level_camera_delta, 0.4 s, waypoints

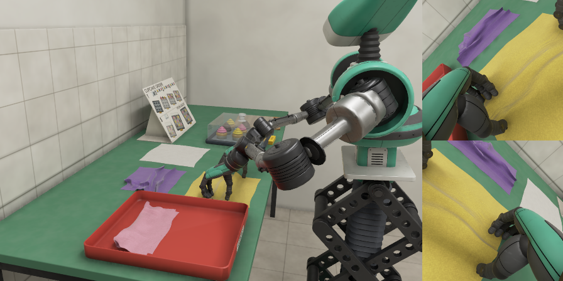R 94 570 1367, -2 100 -1, -98 -2 19, 57, tips 15 4 124, 21 74 125, 4 77 125, -13 79 122, -28 90 109. L 30 570 1181, -1 100 2, 91 2 -42, 44, tips 15 -9 124, 21 -68 126, 4 -69 126, -12 -68 121, -28 -72 109. Base. Camera 585, 1 30 95, 100 -2 0

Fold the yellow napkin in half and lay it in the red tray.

R499502501500500501481t500503500i500493500m500493500r500491500l500500500 L500502500500500500489t500498500i500511499m500508499r500508500l500509500 B500500500
